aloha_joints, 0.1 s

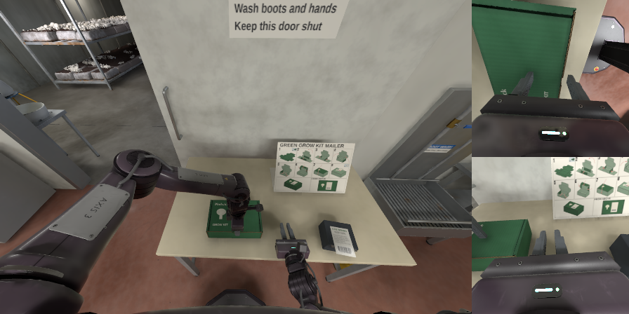R joints 1 47 -81 101 72 -17 36, 399 -209 140, 96 -2 -29, -2 -100 3, 16. L joints 79 4 -120 78 -58 -5 76, 424 -8 100, 0 0 -100, -100 1 0, 69. Torso joints 905. Base. Head 0 45. Camera 137 -2 819, 71 0 -71, 0 -100 0
[1.373, 0.069, -2.088, 1.369, -1.012, -0.095, 1.318, 0.63, 0.011, 0.823, -1.411, 1.769, 1.250, -0.292, 0.621, 0.15, 0.905, 0.000, 0.000, 0.000, -0.002, 0.781]

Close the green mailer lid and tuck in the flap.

[1.425, 0.145, -2.069, 1.443, -1.034, -0.091, 1.332, 0.26, -0.088, 0.864, -1.347, 1.742, 1.263, -0.225, 0.456, 0.22, 0.906, 0.000, 0.000, 0.000, -0.001, 0.782]
